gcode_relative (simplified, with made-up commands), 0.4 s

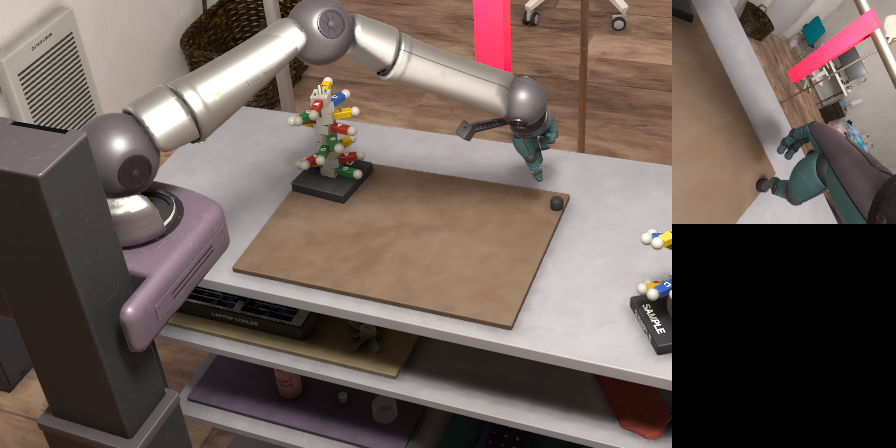R 652 -401 98, 10 -23 -97, 91 42 0, 34, tips 15 23 125, 24 72 125, 6 72 125, -10 40 66, -22 39 60. Base. Camera -837 -837 1176, 69 40 -60, 42 -90 -12

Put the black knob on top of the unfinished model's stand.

G91 G1 X0.0 Y-19.9 Z-17.7 A-1.2 B-0.7 C-3.8 S34.4
